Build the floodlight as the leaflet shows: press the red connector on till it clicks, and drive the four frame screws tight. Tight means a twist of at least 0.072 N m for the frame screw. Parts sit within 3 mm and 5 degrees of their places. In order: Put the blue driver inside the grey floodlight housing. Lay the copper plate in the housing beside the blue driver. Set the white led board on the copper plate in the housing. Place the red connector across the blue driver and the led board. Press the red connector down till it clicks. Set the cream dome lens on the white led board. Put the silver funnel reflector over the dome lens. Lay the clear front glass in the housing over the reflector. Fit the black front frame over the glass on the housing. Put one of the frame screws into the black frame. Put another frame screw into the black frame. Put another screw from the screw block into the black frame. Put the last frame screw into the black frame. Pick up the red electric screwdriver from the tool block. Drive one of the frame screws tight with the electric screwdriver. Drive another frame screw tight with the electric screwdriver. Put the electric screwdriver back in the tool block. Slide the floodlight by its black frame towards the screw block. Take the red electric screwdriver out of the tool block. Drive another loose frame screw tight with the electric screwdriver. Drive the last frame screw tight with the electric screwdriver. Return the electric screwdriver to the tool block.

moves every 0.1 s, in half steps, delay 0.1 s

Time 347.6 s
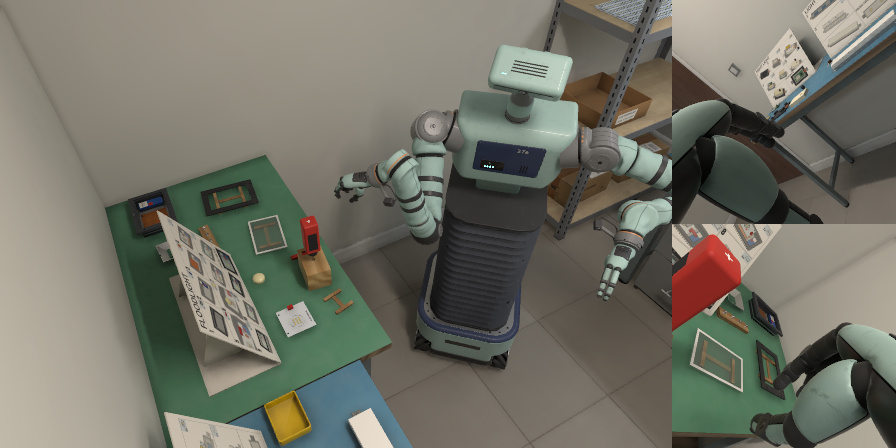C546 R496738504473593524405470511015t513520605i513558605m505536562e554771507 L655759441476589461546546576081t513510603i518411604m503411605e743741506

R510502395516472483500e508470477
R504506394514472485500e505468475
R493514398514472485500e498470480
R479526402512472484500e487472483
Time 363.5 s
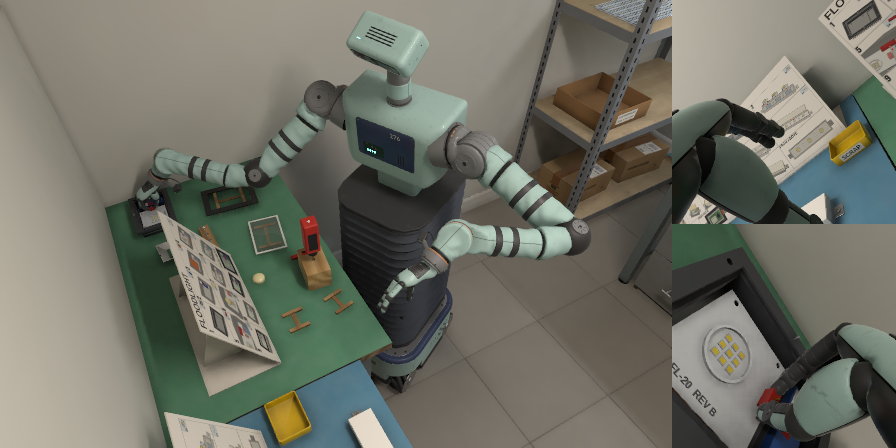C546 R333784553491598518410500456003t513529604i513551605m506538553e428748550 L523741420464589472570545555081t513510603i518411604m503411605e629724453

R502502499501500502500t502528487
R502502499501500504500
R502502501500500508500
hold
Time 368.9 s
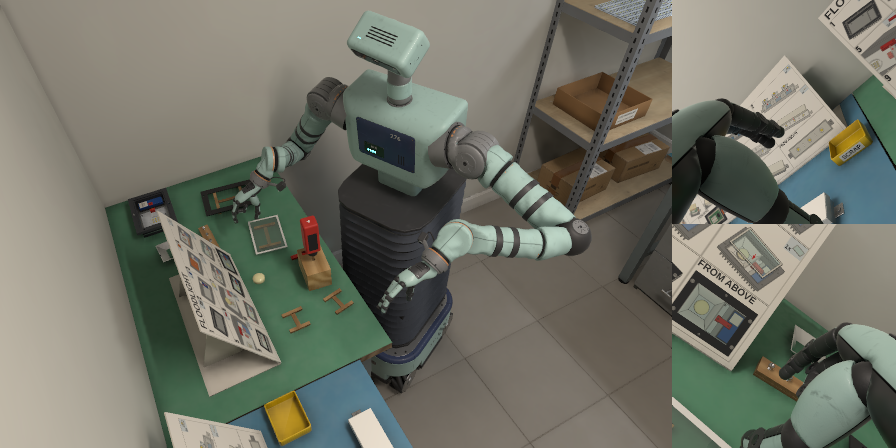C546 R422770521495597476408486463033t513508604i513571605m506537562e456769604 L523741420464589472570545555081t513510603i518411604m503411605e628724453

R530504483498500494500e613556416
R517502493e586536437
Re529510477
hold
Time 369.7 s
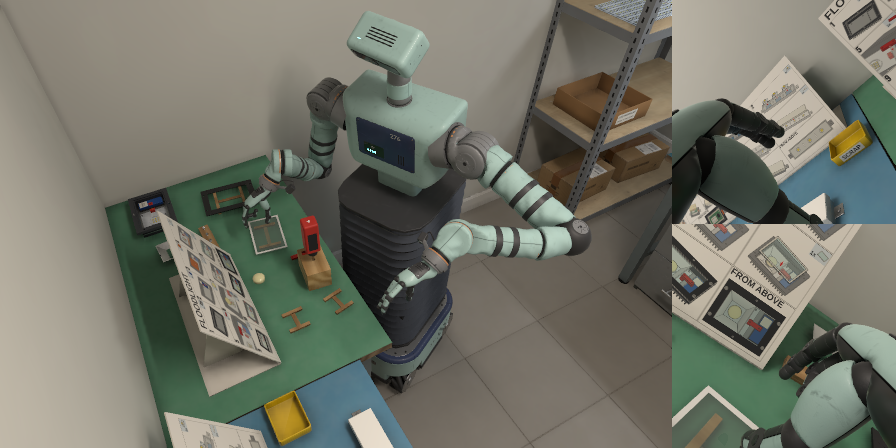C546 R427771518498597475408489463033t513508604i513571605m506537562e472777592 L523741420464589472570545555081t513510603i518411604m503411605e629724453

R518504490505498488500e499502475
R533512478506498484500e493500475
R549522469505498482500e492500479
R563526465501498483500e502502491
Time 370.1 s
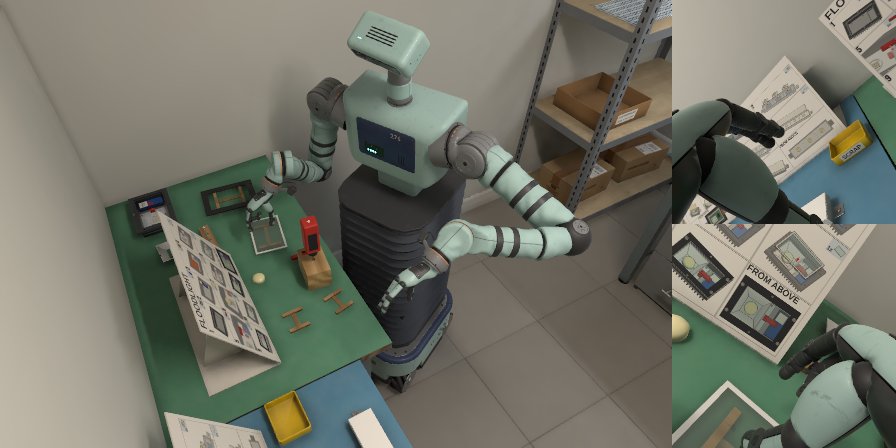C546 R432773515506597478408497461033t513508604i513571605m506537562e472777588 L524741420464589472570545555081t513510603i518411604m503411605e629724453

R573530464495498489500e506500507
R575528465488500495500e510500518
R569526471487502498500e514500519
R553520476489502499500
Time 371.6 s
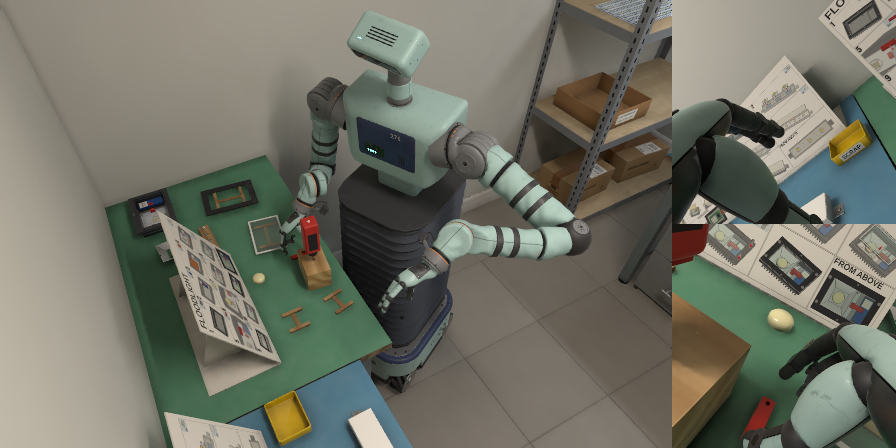C546 R456783502513594469408500462033t513508604i513571605m506537562e476777591 L524741420464589472570545555081t513510603i518411604m503411605e629724453

R502526506
R502524506499498502500
R501516504
R499512502
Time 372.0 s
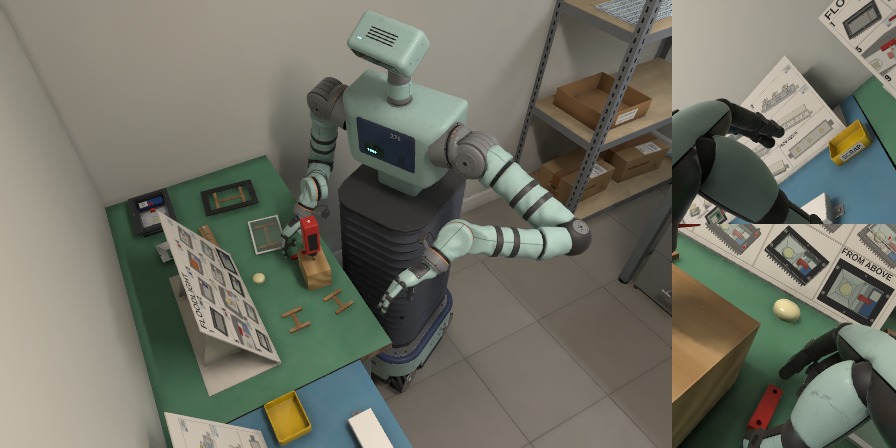C546 R457789502513594469408499460033t513508604i513571605m506537562e474776595 L524741420464589472570545555081t513510603i518411604m503411605e629724453

R499510502
R501504502e490498503
R501500502
hold
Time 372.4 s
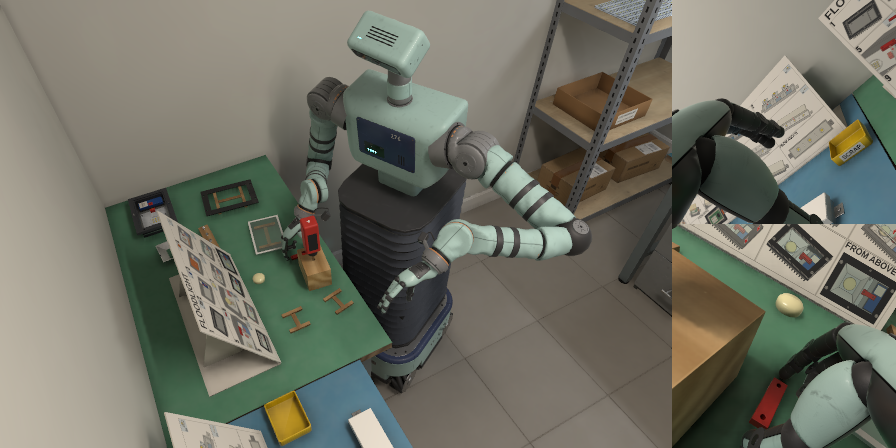C546 R457790502513594469408499460033t513508604i513571605m506537562e473776596 L524741420464589472570545555081t513510603i518411604m503411605e629724453

hold
Rt500506500i500495500
hold
Ri500495500
Rt499505500i500495500
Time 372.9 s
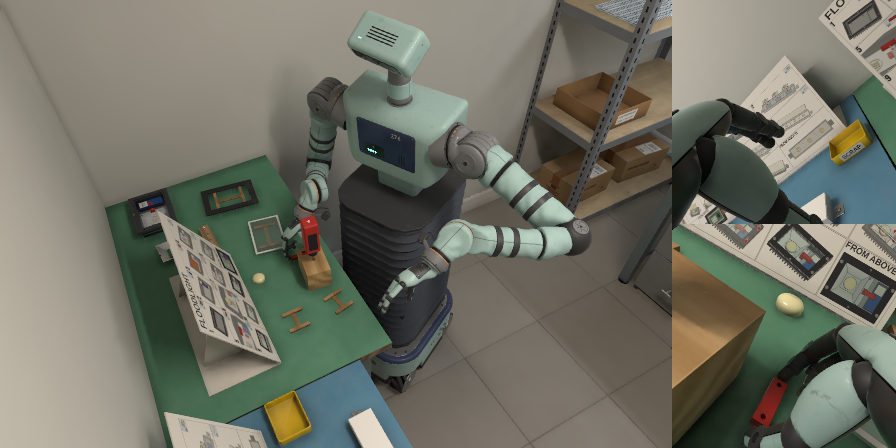C546 R457790502513594469408500460029t513510604i513566605m506537562e472776596 L524741420464589472570545555081t513510603i518411604m503411605e628724453

R498500501500500500500t499505500i500495500
Ri500495500
Ri500495500
Rt499501500i500498500
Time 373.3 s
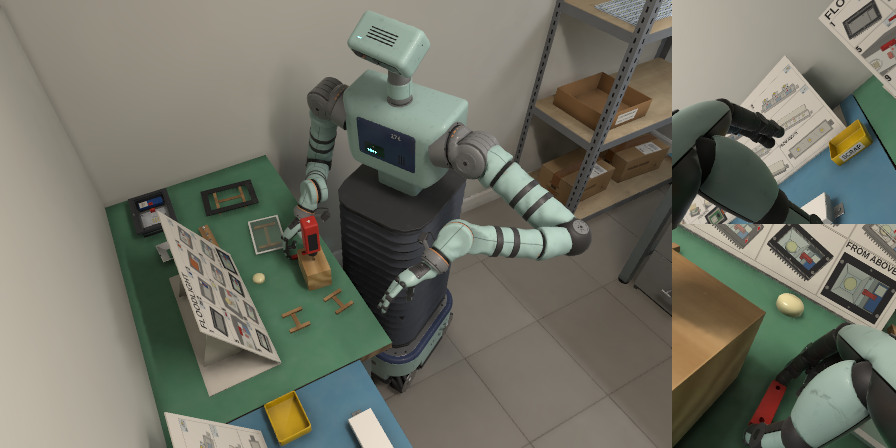C546 R457790502513594469408500460025t513512605i513563606m506537562e472776596 L524741420464589472570545555081t513510603i518411604m503411605e628724453

Rt500506500i501494499m500500499
Rt500510499i501490498m500500497
Rt500512498i501489497
Rt500513498i501489498m500500497
Rm500500497
hold
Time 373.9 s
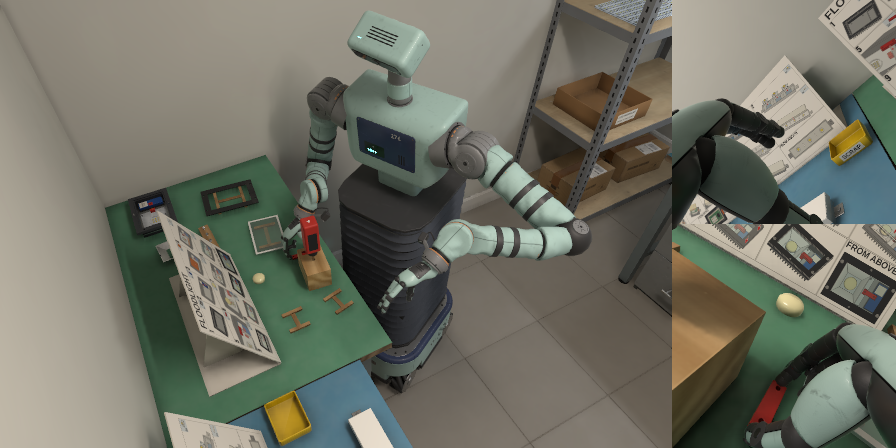C546 R457790502514594469408500460023t514513604i513561605m506537558e472776596 L524741420464589472570545555081t513510603i518411604m503411605e628724453

Rm500500497
R499494502
R499486502
R501476502t500511499i500491498m500500498
R501468502t500507499i500494499
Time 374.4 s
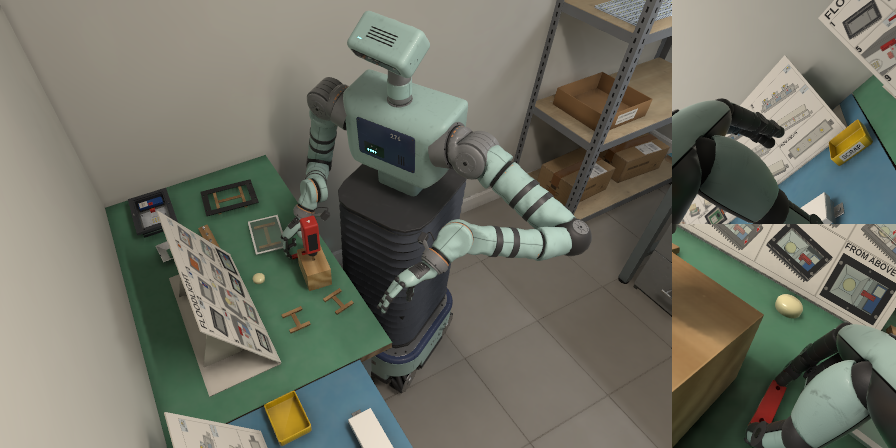C546 R457789502513594469408500460023t513513604i513561605m506537555e473776595 L523741420464589472570545555081t513510603i518411604m503411605e628724453

R501472502t500506499i500495499
Ri501495499m500500501
Rm500500502
hold
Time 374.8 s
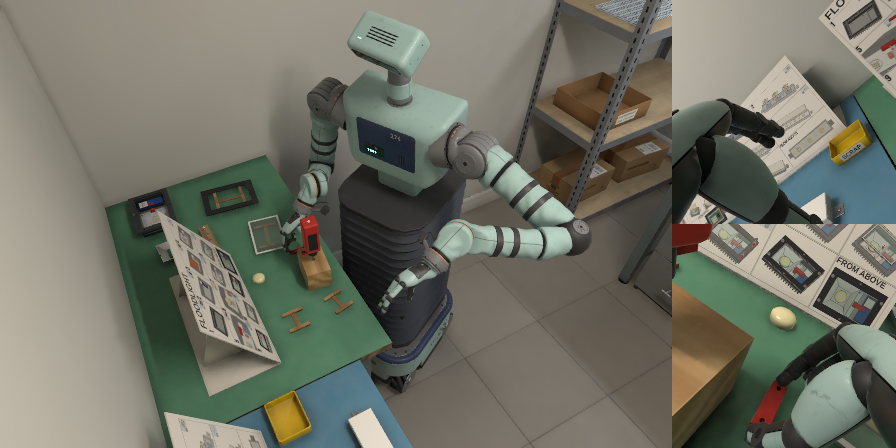C546 R457784502513594469408500460024t513513604i512562605m506537554e475777593 L524741420464589472570545555081t513510603i518411604m503411605e629724453

hold
R479492515500504500500
R456484528502510499500e490496509
R438480537504514499500e488496508
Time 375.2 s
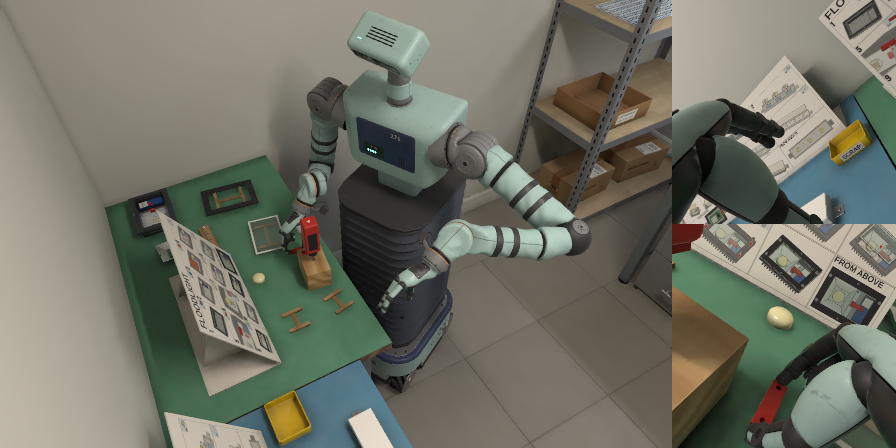C546 R454784504513594469407500462024t513513604i513562605m506537556e474776594 L524741420464589472570545555081t513510603i518411604m503411605e629724453

R421476544502518501500i501494499e487498506
R412474547503524503500t501506500e487498500
R410474548504526501500t501507500i501493499e485498492
R407476546502528501500t501509499i501492499m500500499e483498486
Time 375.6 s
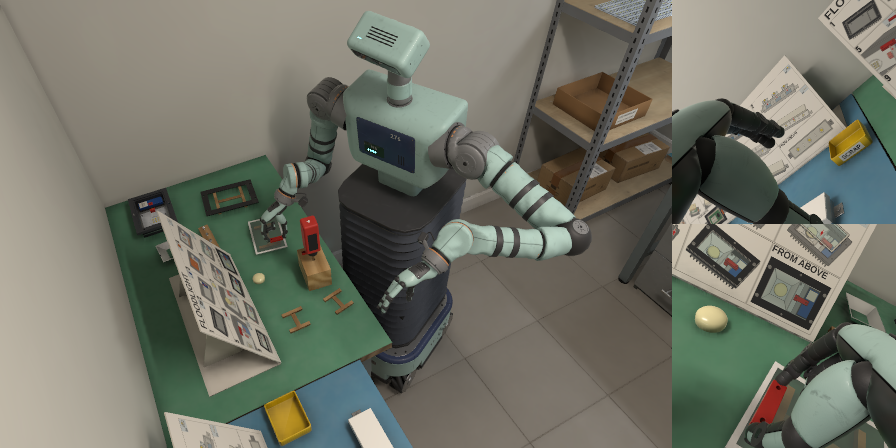C546 R438779512509595469403500474024t513513604i513562605m506537556e472776595 L523741420464589472570545555081t513510603i518411604m503411605e629724453

R407478544503532503500t501510499i501491499m500500498e482500482
R406480543501536504500t501511498i501489498e478500475
R408482540501538502500t501512498i501488497e473498473
R411484537501538502500m500501499
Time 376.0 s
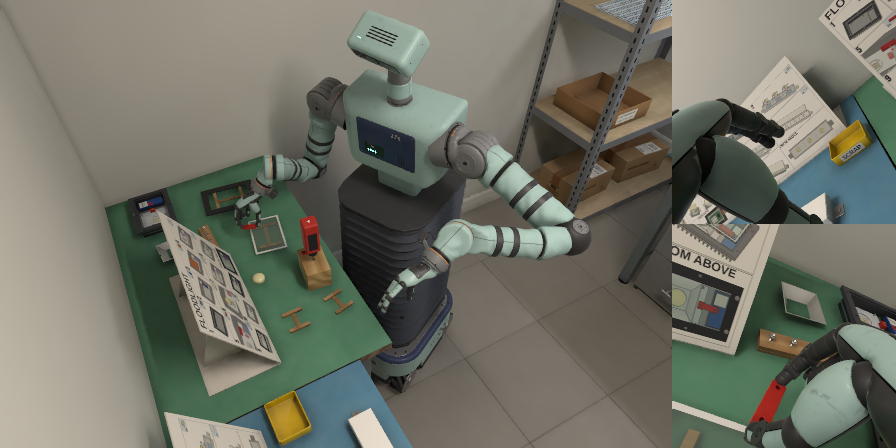C546 R417775522501595469400500498023t513514605i513562606m506537554e468776591 L524741420464589472570545555081t513510603i518411604m503411605e629724453

R414484534501538504500
R414484532499538504500i501489498
R414486532499538504500e458490473
R414486534501538504500e453486476
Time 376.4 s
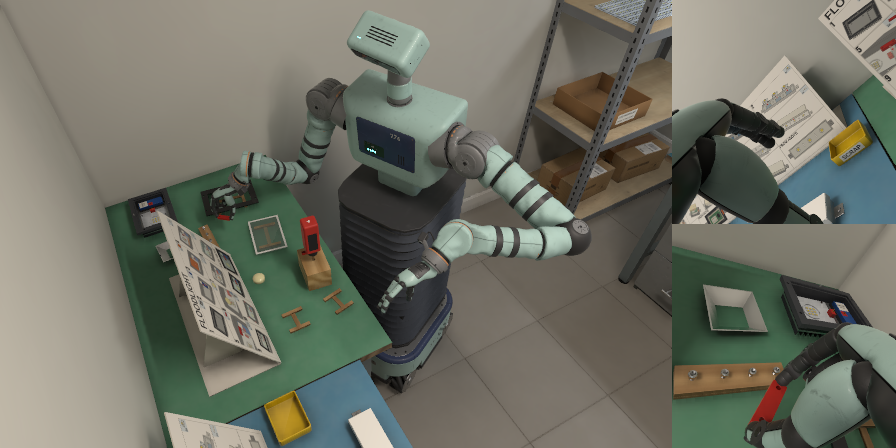C546 R397772529492595470403500526023t514514604i513561605m506538553e461775583 L523741420464589472570545555081t513510603i518411604m503411605e629724453

R412488535499538504500e453482476
R409490538499538504500e451478481
R408492540499538504500e447474484
R406492541499538504500e446470487
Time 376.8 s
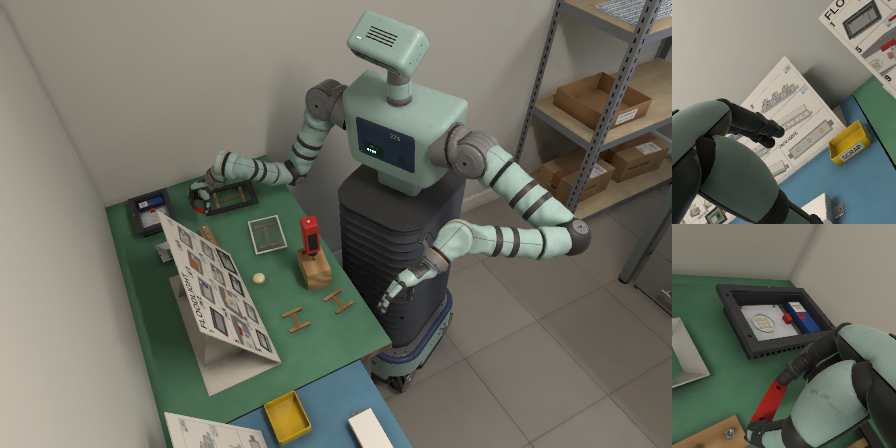C546 R374770538481595474417499555023t514514604i513562605m506538553e448770577 L523741420464589472570545555081t513510603i518411604m503411605e629724453

R406496543499538504500e445466489
R404498543497536505500e443462492
R404498543498536507500e441458492
R404500543500536506500e441450491
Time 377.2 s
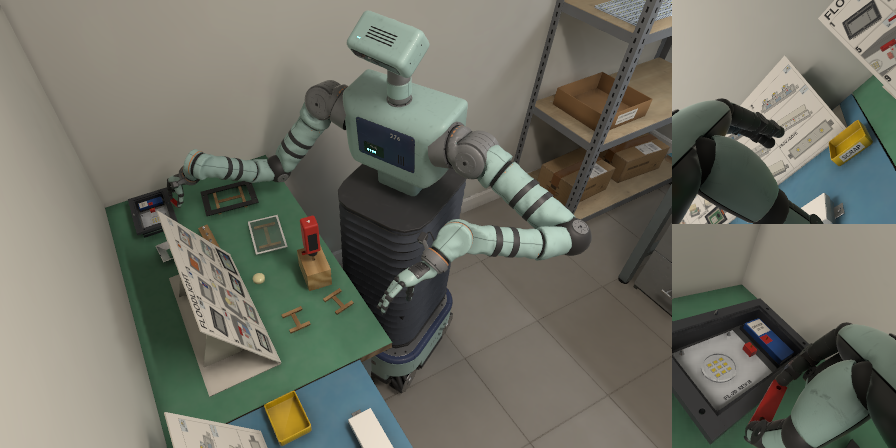C546 R355770546474594478433498574023t514514604i513562605m506538553e438763575 L523741420464589472570545555081t513510603i518411604m503411605e629724453

R408504542499534504500
R422518538499528504500
R442534528499522504500
R470540517499512504500
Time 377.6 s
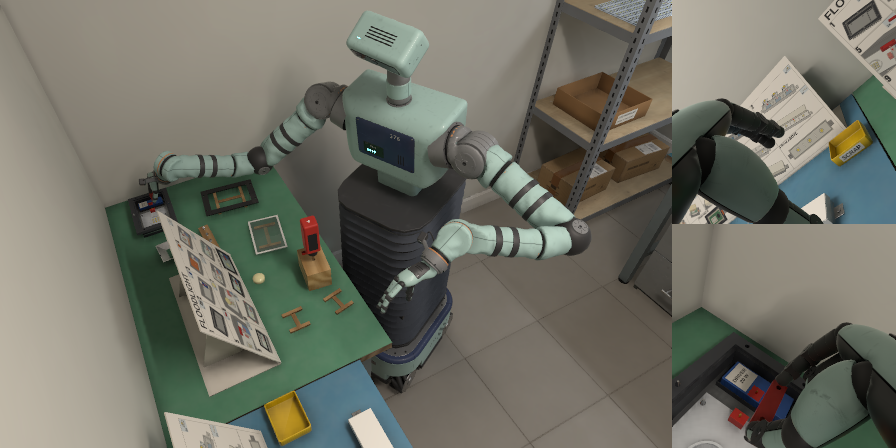C546 R335773555468593485453498588023t514514604i513562605m506538553e426752573 L523741420464589472570545555081t513510603i518411604m503411605e629724453

R492536507
R501520502
Rt499508499i501492499
Rt500505499i501494499m500499501
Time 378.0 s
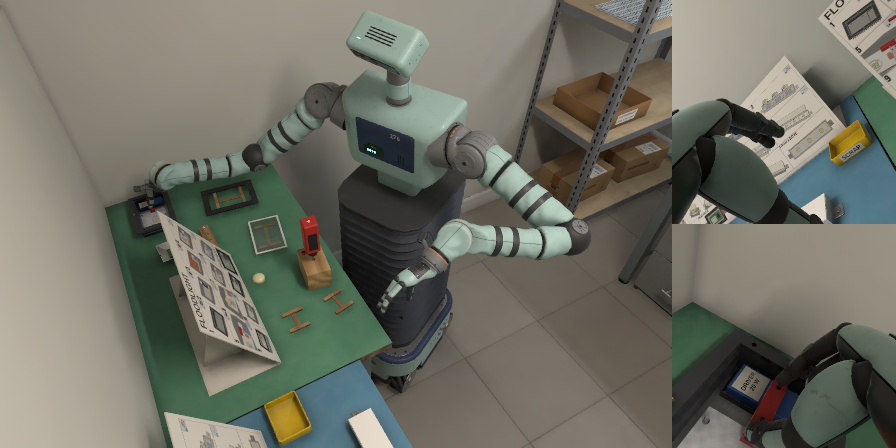C546 R331780557466593487458498591023t514514604i513562605m506538553e424750573 L523741420464589472570545555081t513510603i518411604m503411605e629724453

Rm500499502
hold
Rm500500502
hold
R504496501
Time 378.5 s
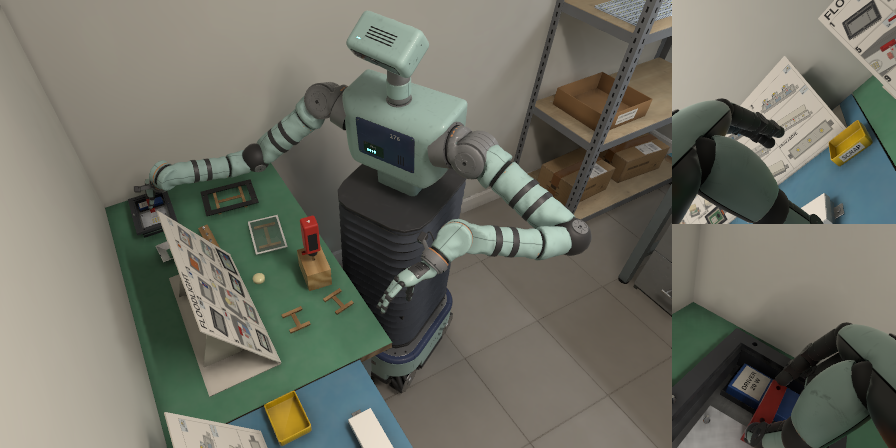C546 R331780557465593486458497591024t513513604i513561605m506537555e424750573 L523741420464589472570545555081t513510603i518411604m503411605e629724453

hold
R502496499
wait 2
R501502504499500498500
R501506504501502496500
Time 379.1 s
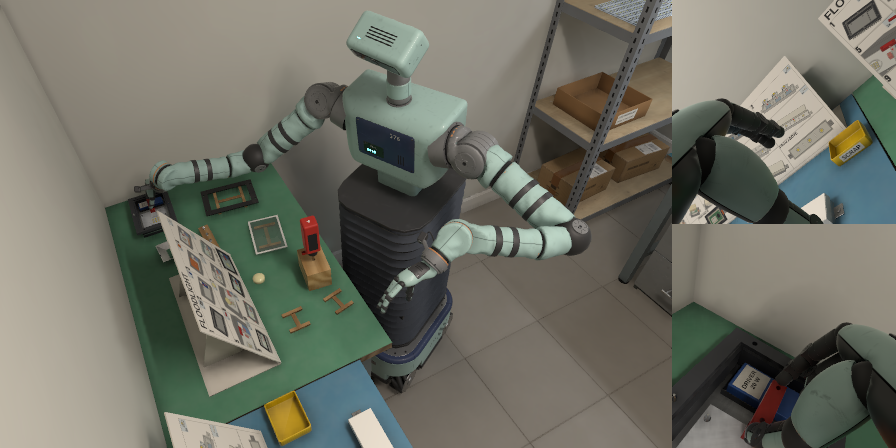C546 R331780557465593486458497591024t513513604i513561605m506537556e424750572 L523741420464589472570545555081t513510603i518411604m503411605e629724453

R503504503
R502504501
R502506501
R502504501
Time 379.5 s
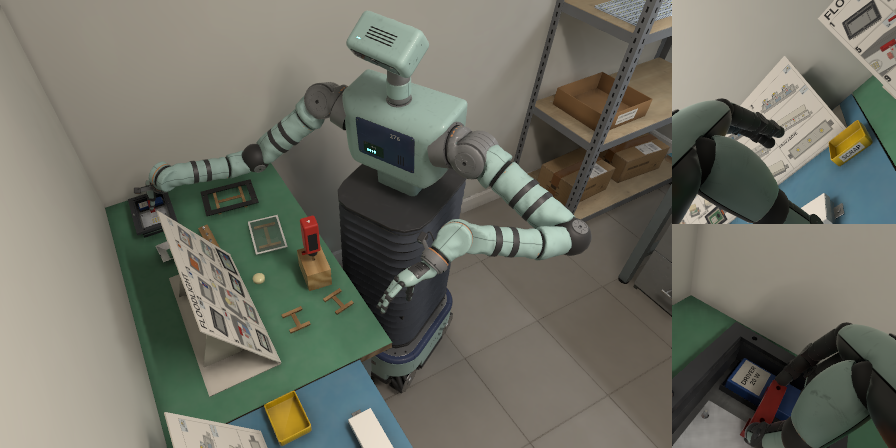C546 R331782557467594487459498591024t513513604i513561605m506537556e424750572 L523741420464589472570545555081t513510603i518411604m503411605e629724453

hold
R501498502t500504500i500496500
Rt500501500i500499500
Rt500499500i500501500
Rt500499500i500501500
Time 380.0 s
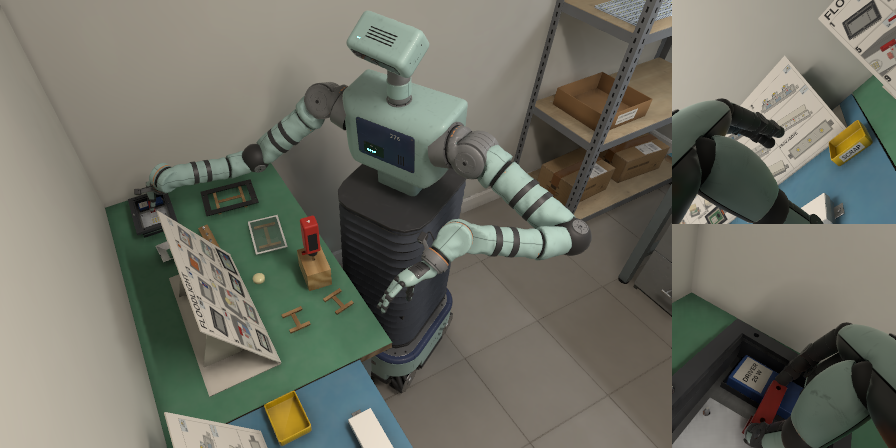C546 R331783557467593487459498591025t513512604i513562606m506537556e424750572 L523741420464589472570545555081t513510603i518411604m503411605e629724453

Rt500498500i500502500
Rt500497500i500502500
Rt500497500i500503500
Rt500499500i500504500m500500502
Rm500499504
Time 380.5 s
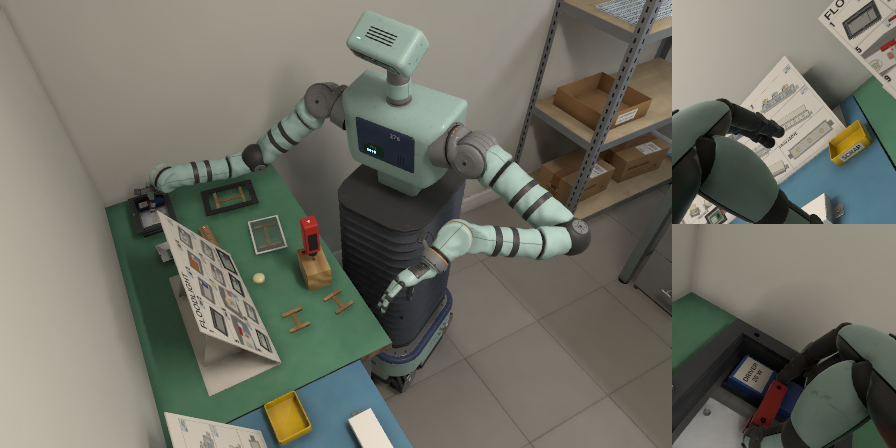C546 R331783557467594487459498591030t513509604i513565605m506537556e424750572 L523741420464589472570545555081t513510603i518411604m503411605e629724453

Rt500501500m500500505
R502496501i500501500m500500504
R502490501i500501500
R502486501
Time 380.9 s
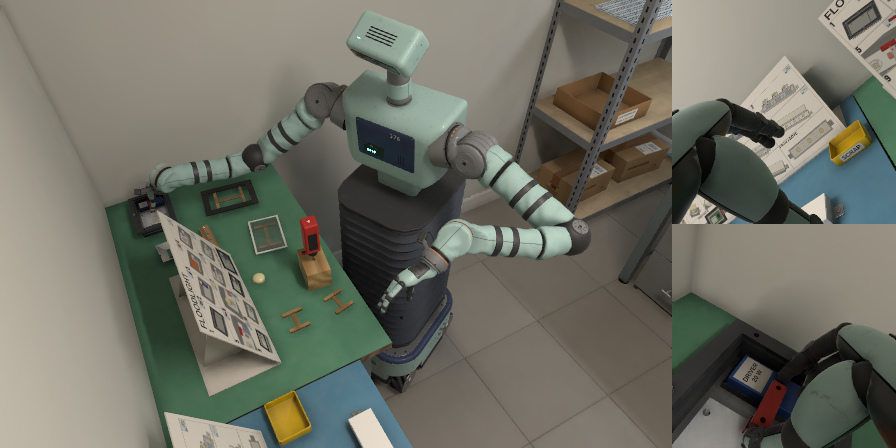C546 R331783557467594487459498591030t513510604i513568605m506537561e424750572 L523741420464589472570545555081t513510603i518411604m503411605e629724453

R502482499
R502482499
Rm500500501
R501494502
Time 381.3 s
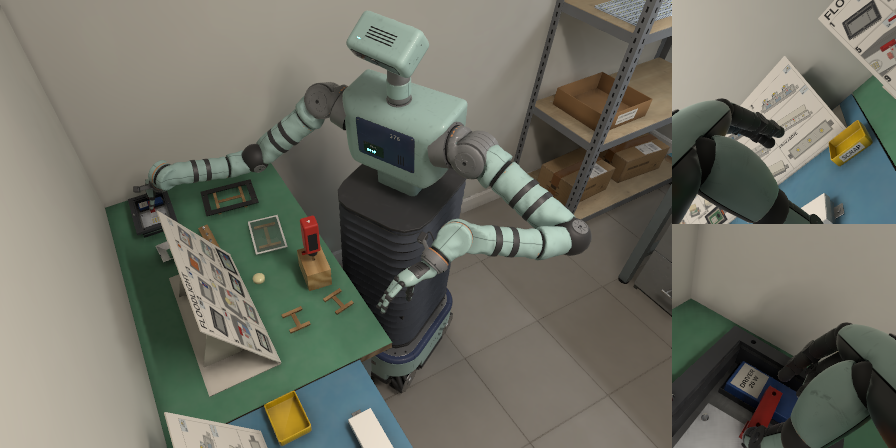C546 R331780557467594487459498591030t513510604i513568605m506537562e424750572 L523741420464589472570545555081t513510603i518411604m503411605e629724453

R501496502
hold
Rt500503500i500497500
R500496500502500493500t500505500i500495500
R500496500504500486500t500505500i500495500
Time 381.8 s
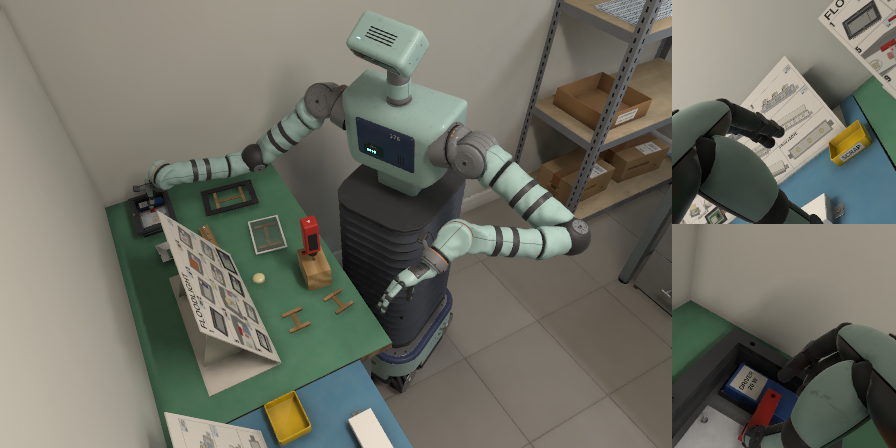C546 R331780557468594487459498591028t513511604i513567605m506537563e424750572 L523741420464589472570545555081t513510603i518411604m503411605e629724453

R499496498506500479500t500504500i500495500
R499496498508500477500t500504500i500495500
R499494498507500481500t499504500i500494500
R500494500505500488500t499504500i500494500
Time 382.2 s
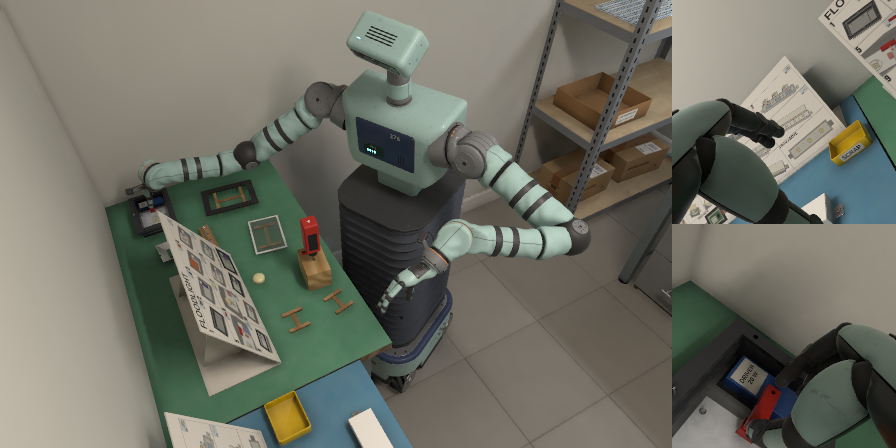C546 R331780557483598492458500591020t513516604i513561606m506537563e420743567 L523741420464589472570545555081t513510603i518411604m503411605e629724453

R501496502502500493500t500504500i500494500
Rt500504500i500494500
R502500501t500504500i500494500
R502504501t500504500i501494500
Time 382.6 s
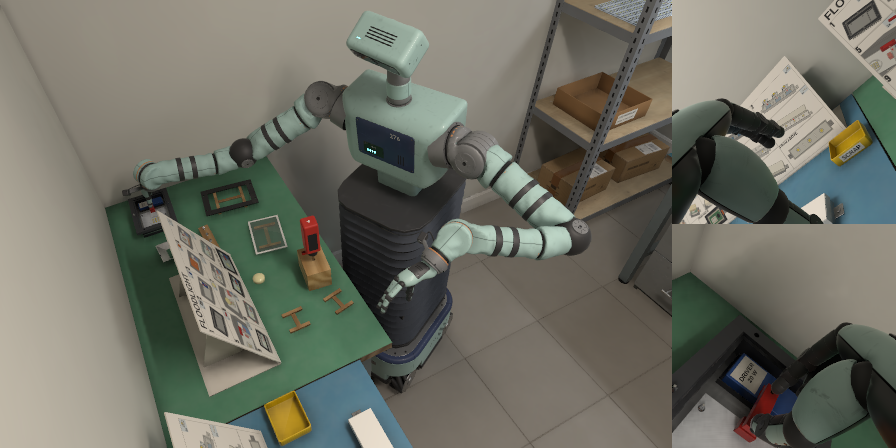C546 R331780557487599494458500591012t513521604i513553606m506537563e417739564 L523741420464589472570545555081t513510603i518411604m503411605e629724453

R502506501t500504500i501494500
R502506501t500504500i501494500
R502510501t500505500i501493499
R502512499t500505500
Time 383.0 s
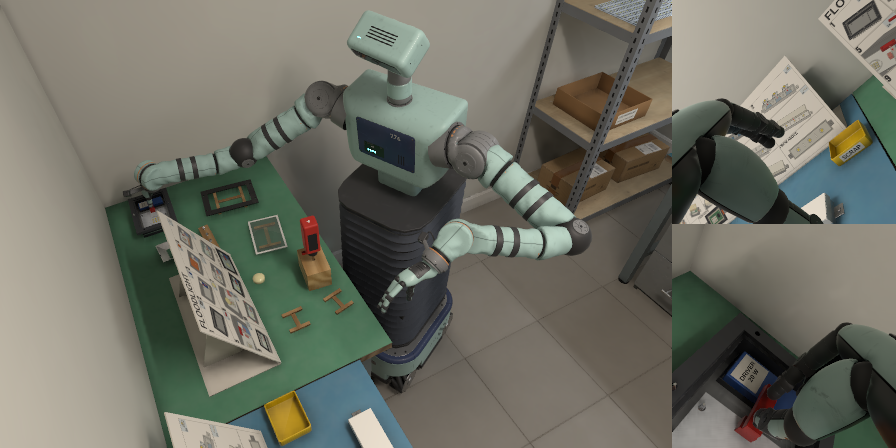C546 R331781557487599494458500591004t513525604i514547606m506537563e417739564 L524741420464589472570546555081t513510603i518411604m503411605e629724453

R502512499t500505500i500496499
Rt500505500
Rt500505500
Rt500505500
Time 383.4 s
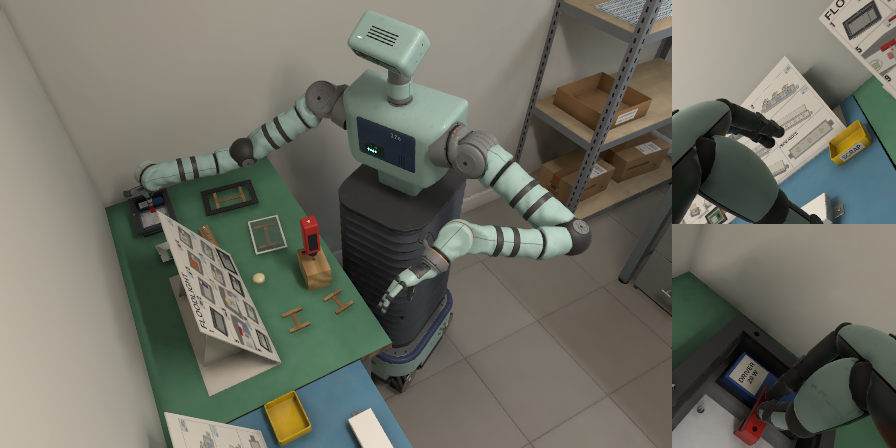C546 R331781557486599495459499591000t513531605i514545606m506537563e417738564 L524741420464589472570546555081t513510603i518411604m503411605e629724453

Rt500505500
Rt501510497i502489496m500500499
Rt502519491i504478490m500500497
R501516502t503526486i506472484
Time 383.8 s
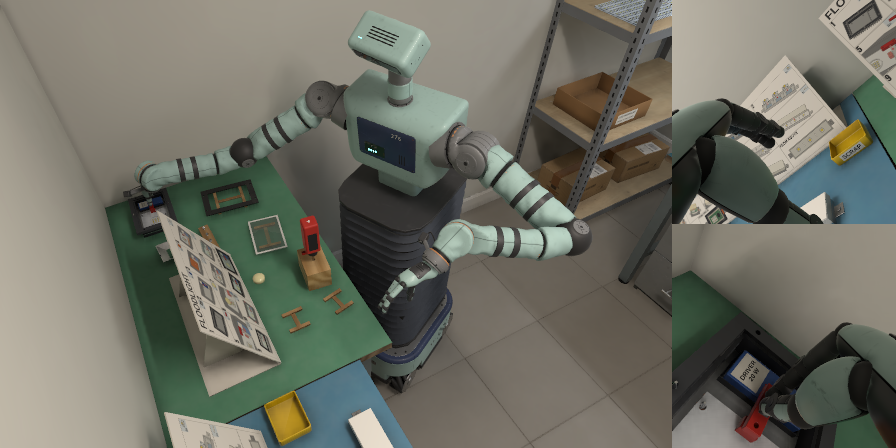C546 R331781557487599494458500591000t513535605i514543605m506537562e417738564 L524741420464589472570546555081t513510603i518411604m503411605e629724453

R501520502m500500497
R501522502i505474485m500500497
hold
R501524504m500500497
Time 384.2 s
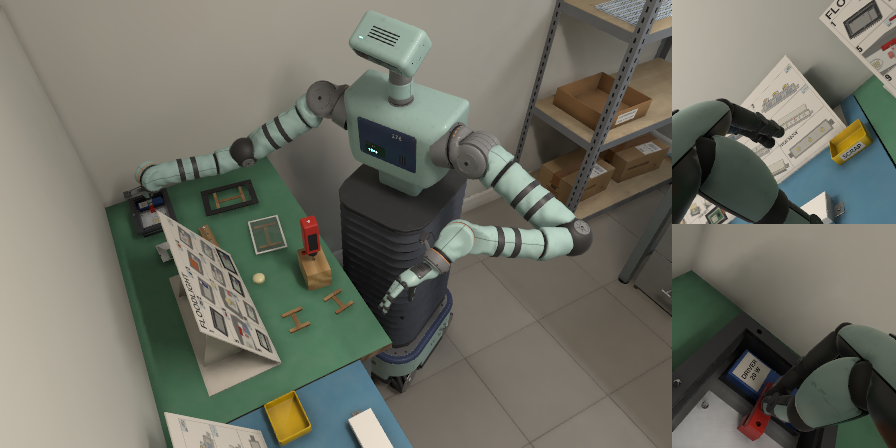C546 R331781556486599494459500591000t513536604i514542605m506537558e417738564 L524741420464589472570546555081t513510603i518411604m503411605e629724453

R501526502
R501526502m500500498
Rm500500498
Rm500500498
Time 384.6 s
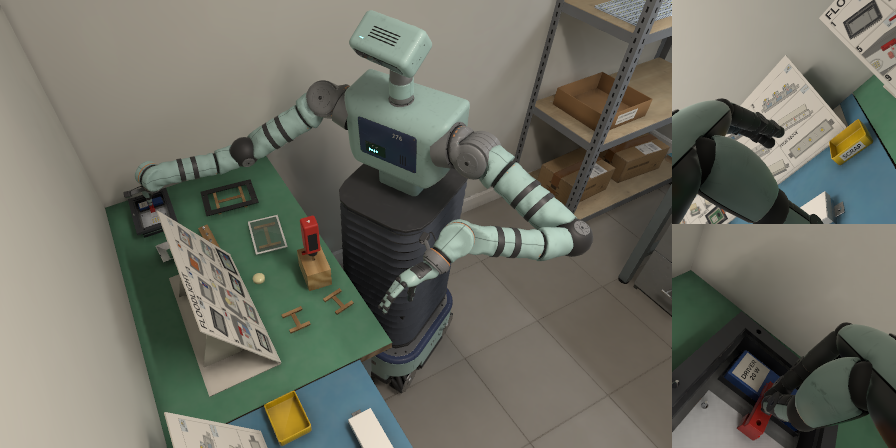C546 R331781557486599494459500591000t513536604i514542605m506537555e417738564 L524741420464589472570546555081t513510603i518411604m503411605e628724453

Rm500500498
R497504503500500500500m500501498
R497508503499500498500
R501510504499498496500
R506506505
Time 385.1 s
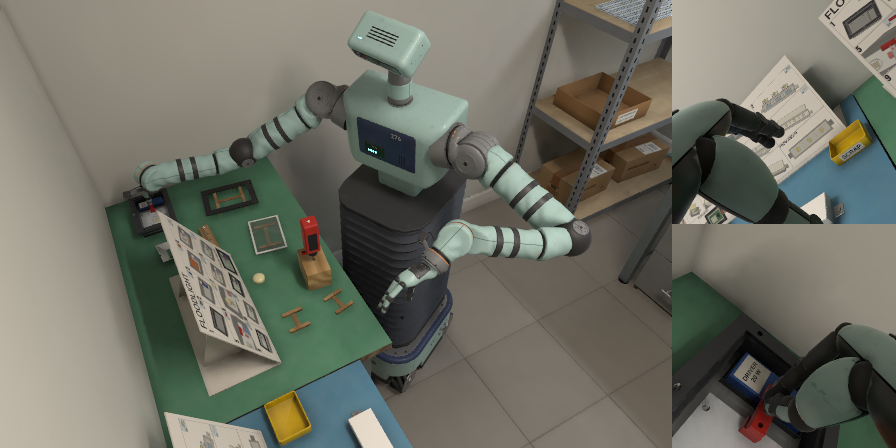C546 R331781556486599494459500591000t510537603i515541605m506538553e417738564 L523741420464589472570545555081t513510603i518411604m503411605e628724453

R506500505t506522489i505475486
R506492505500496500500t505512494i502486493m500499502
R507486502499492504500t504490501i499510501m500499505
R509480502498488509500t505471503i497533504m500499509
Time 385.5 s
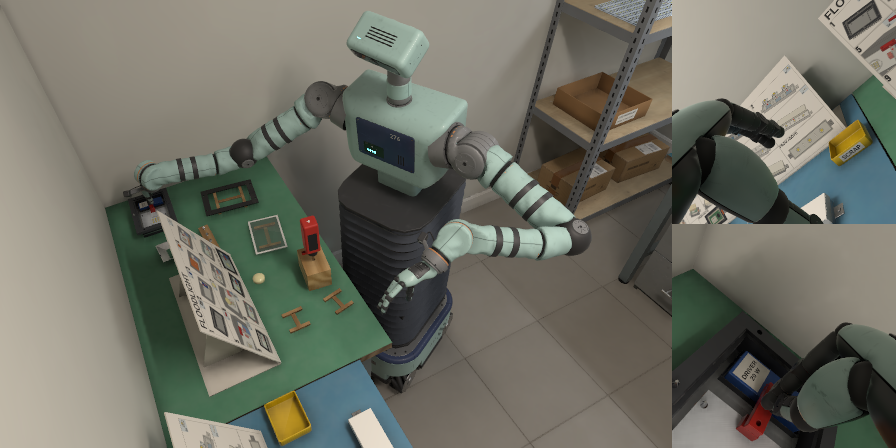C546 R331781557488599493457500590000t507541601i516533602m506538553e418740565 L523741420464589472570545555081t513510603i518411604m503411605e629724453

R509476503498486513500t504469504i497532504
R509478503499486511500t505477503i498525502m499500505
R509484502498490507500t501490500
R504492501499494504500t501496500m500500501
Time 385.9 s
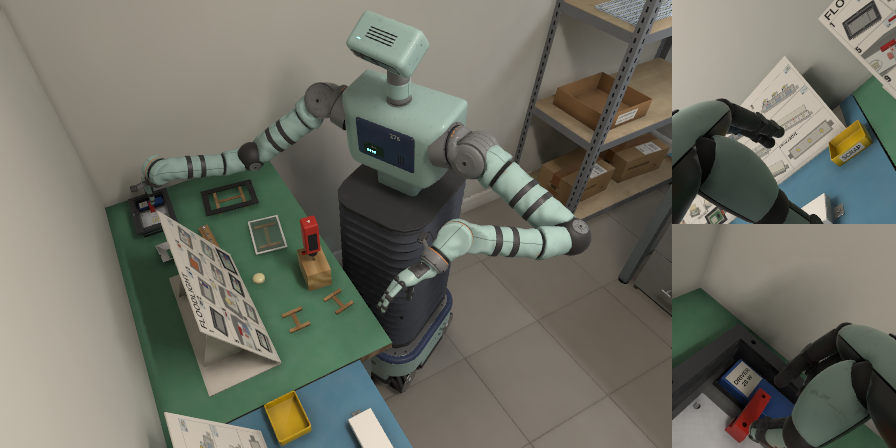C546 R333777557481598491448498585023t512514605i513564605m505537561e422747570 L523740420464589472570545555081t513510603i518411604m503411605e629724453

hold
hold
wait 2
Rt500498500i500503500
Rt500492501i500510501
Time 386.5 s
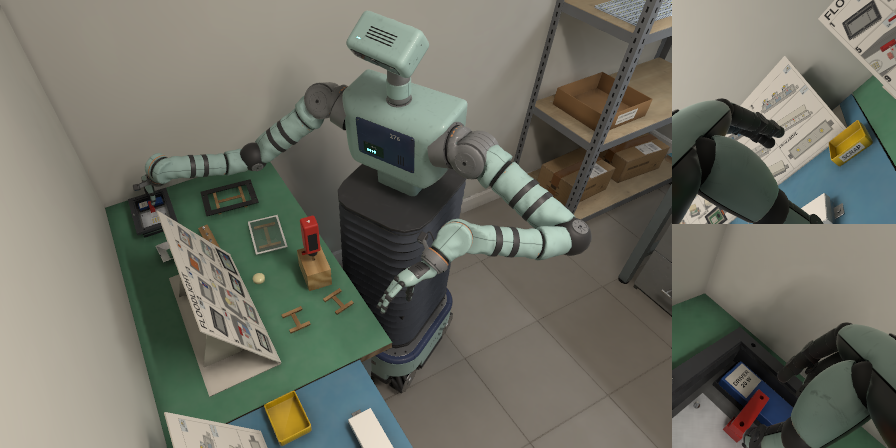C546 R333776557479597490446497584030t513510605i513568606m505537562e423748571 L523741420464589472570545555081t513510603i518411604m503411605e629724453

Rt500485500i500517499
Rt500483499i500517498
Rt500487498
hold
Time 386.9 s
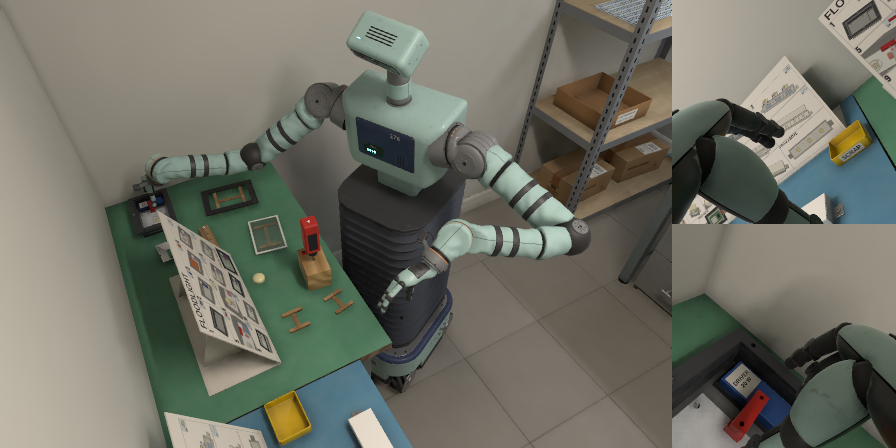C546 R333776557479597490446497584055t513494604i513586605m505537562e423748571 L523741420464589472570545555081t513510603i518411604m503411605e629724453

hold
hold
R520490496499492502500t500502501i500493502
R538482489499482504500t500508501i500487495
R554476484499474504500t500511498i500485490
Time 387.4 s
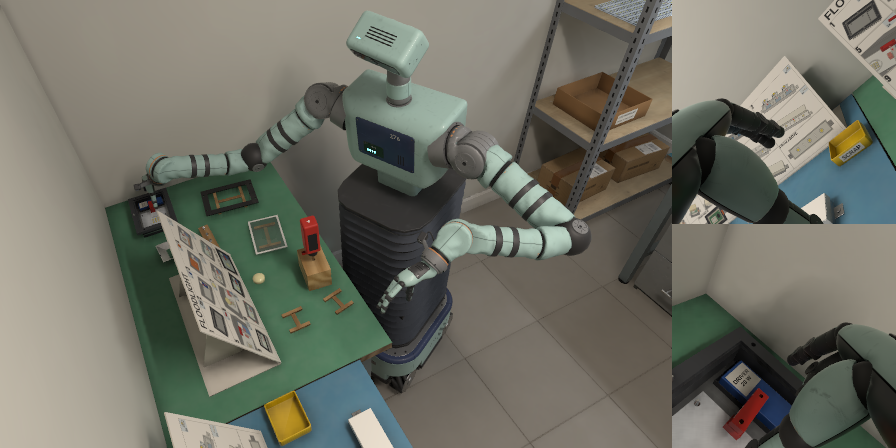C546 R336775556478597489442496581058t513490604i513585605m505537562e426753574 L523741420464589472570545555081t513510603i518411604m503411605e629724453

R566474482498468507500t500511494i500488487e544546535
R573474478498466507500i500498494e547542538
R574476476500464506500t501503495i500497496
R571480473500462506500t501500490
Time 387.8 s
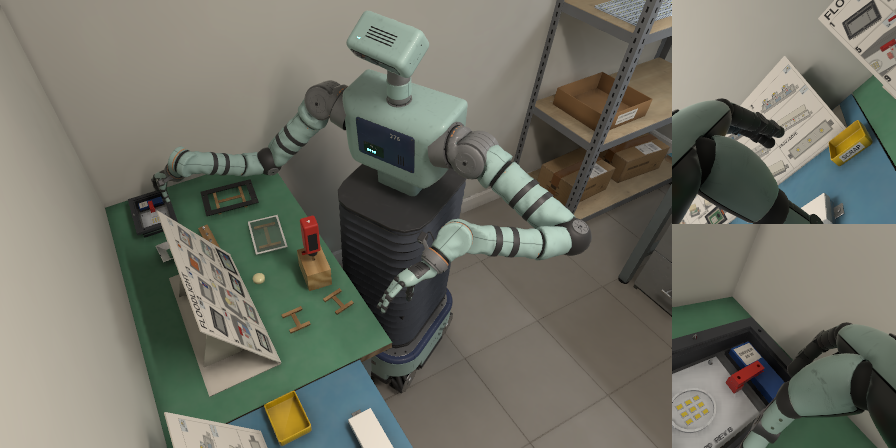C546 R348770552476596483427494568036t511505605i513570594m505537562e434760580 L523741420464589472570545555081t513510603i518411604m503411605e629724453

R569482471499462504500t499502488
R569486471501462504500e533520534
R568490469501462504500t500503495e530514537
R566492468501462504500t500502499i500499499e526510532
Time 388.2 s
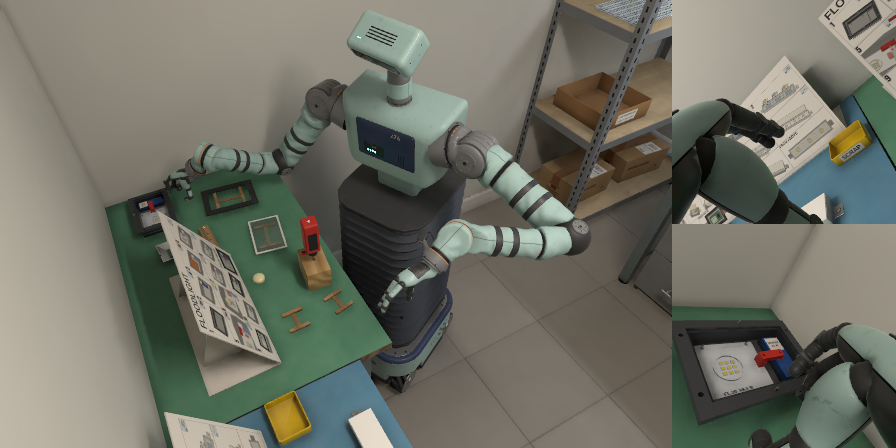C546 R363766545477595477411489544032t512508593i513568591m505537562e443766587 L523741420464589472570545555081t513510603i518411604m503411605e629724453

R563494467503462503500t501504501i501495499m500500498e524508530
R561500465503462503500t500501499i500501500m499500500e519504530
R560502463503462503500t500501498e517502530
R560504463505462503500m500500501e514500527
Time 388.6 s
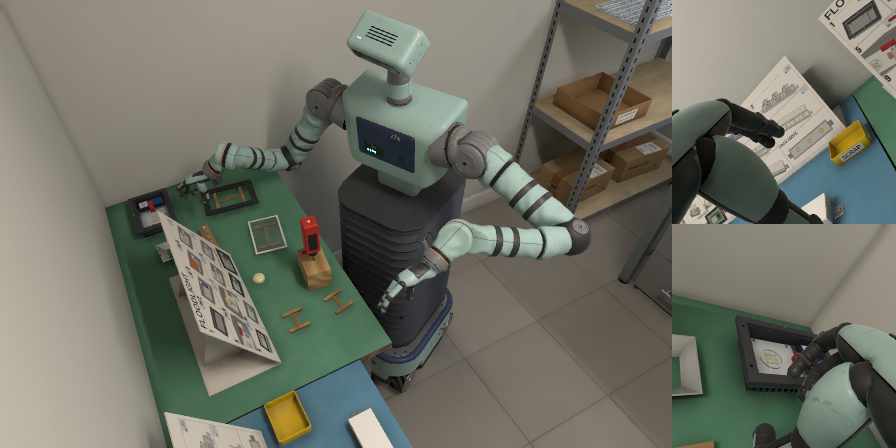C546 R377766537481594473403485517028t513511592i513565591m505537561e449768594 L523741420464589472570545555081t513510603i518411604m503411605e629724453

R559506461505462503500i500501500e509498524
R558508462505462503500
R558508462505462503500
R558508462505462503500
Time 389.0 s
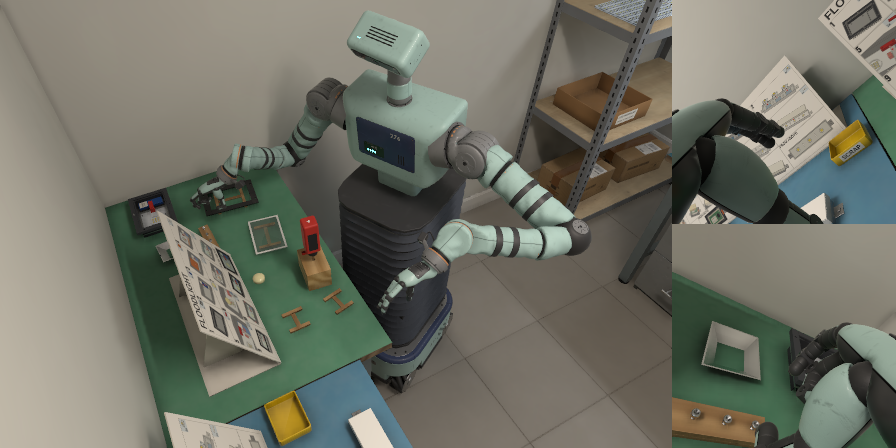C546 R390768529486595473402482488029t513511591i513568591m505537562e451768600 L523741420464589472570545555081t513510603i518411604m503411605e629724453

R558508462505462503500
R558508462505462503500
R557506460505462503500
R554508459507462502500
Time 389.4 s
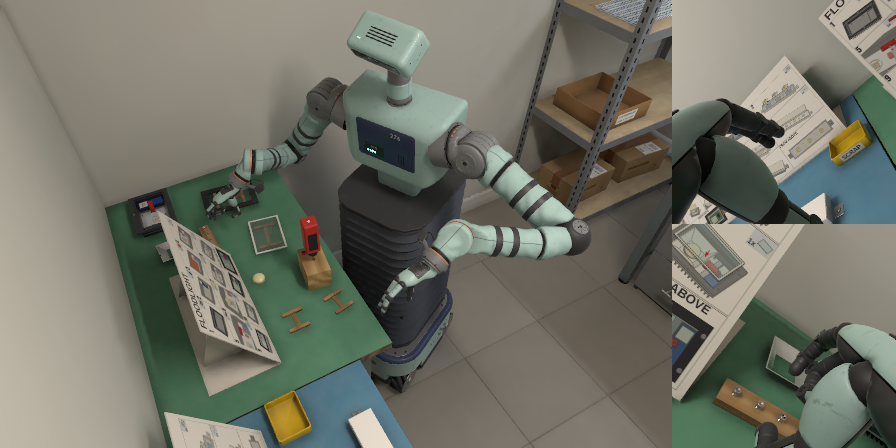C546 R405770519491596474412480457029t513511590i513568591m505537562e451767603 L523741420464589472570545555081t513510603i518411604m503411605e629724453

R549510456507462502500
R547510455507462502500
R544512451509462502500
R537514449511462501500
